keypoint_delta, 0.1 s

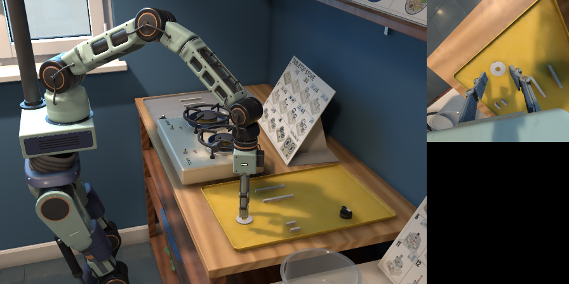R 80 777 1181, 0 100 0, 10 0 99, 62. Base. Camera 1667, 0 44 90, 100 1 0

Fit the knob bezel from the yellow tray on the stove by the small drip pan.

R499502501501499498501500498
